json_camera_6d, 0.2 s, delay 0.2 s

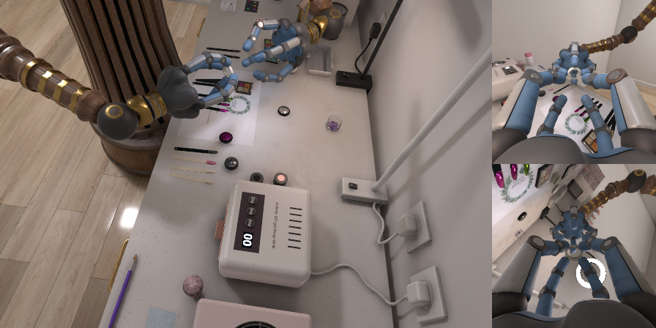R -53 -228 782, 79 -48 38, 6 -55 -83, 33, tips 0 -26 178, 26 0 178, 0 27 178, -27 0 179. L 21 -271 818, -79 49 -36, -39 -86 -32, 50, tips 0 35 179, 35 0 179, 0 -35 179, -35 0 178. Camera 1442, 7 -54 -84
{"right": {"position": [-0.053, -0.228, 0.782], "rotation": [-0.610, -0.679, 0.409, 0.057, -0.552, -0.832], "gripper": 0.033, "thumb": [0.000, -0.026, 0.178], "index": [0.026, 0.000, 0.178], "middle": [0.000, 0.027, 0.178], "ring": [-0.027, 0.000, 0.179]}, "left": {"position": [0.021, -0.271, 0.818], "rotation": [0.468, 0.117, -0.876, -0.386, -0.864, -0.322], "gripper": 0.050, "thumb": [0.000, 0.035, 0.179], "index": [0.035, 0.000, 0.179], "middle": [0.000, -0.035, 0.179], "ring": [-0.035, 0.000, 0.178]}}

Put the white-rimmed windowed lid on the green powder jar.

{"right": {"position": [-0.040, -0.232, 0.787], "rotation": [-0.603, -0.689, 0.403, 0.065, -0.545, -0.836], "gripper": 0.018, "thumb": [-0.001, -0.024, 0.177], "index": [0.022, 0.000, 0.177], "middle": [0.000, 0.023, 0.176], "ring": [-0.024, 0.001, 0.177]}, "left": {"position": [0.013, -0.264, 0.812], "rotation": [0.472, 0.105, -0.875, -0.388, -0.867, -0.313], "gripper": 0.049, "thumb": [0.000, 0.035, 0.179], "index": [0.035, 0.000, 0.179], "middle": [0.000, -0.035, 0.179], "ring": [-0.035, 0.000, 0.178]}}
